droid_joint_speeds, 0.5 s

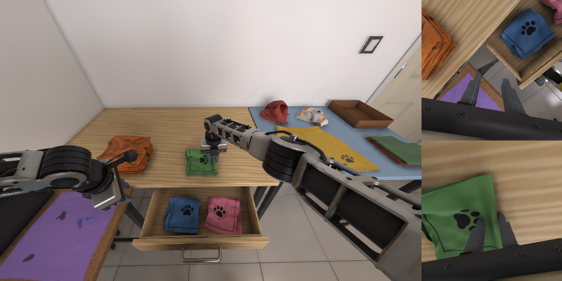R joints 68 -8 -82 28 71 -76 32, 557 -11 815, 0 1 -100, 8 -100 -1, 25. L joints 90 74 -110 138 60 -71 11, 338 259 923, 27 0 -96, -82 -52 -23, 36. Torso joints 449. Base. Head 0 42. Camera 124 0 1329, 74 0 -67, 0 -100 0

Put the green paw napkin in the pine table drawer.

[0.00, -0.05, 0.01, -0.07, 0.00, 0.01, -0.02, 0.85, 0.00, 0.00, 0.00, 0.00, 0.00, 0.00, 0.00, 0.67, 0.000, 0.000, 0.000, 0.000, 0.00, 0.00]
